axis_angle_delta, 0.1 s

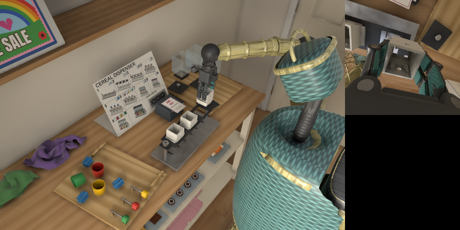R 573 -361 213, 0 -1 -100, -1 -100 1, 59. Base. Camera -26 795 1229, 42 -61 -67, -81 -59 3

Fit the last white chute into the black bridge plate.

position: -0.4 3.2 -1.7; rotation: 0.95 0.30 0.03 0.3; gripper: 4.9
base: 0.0 0.0 0.0
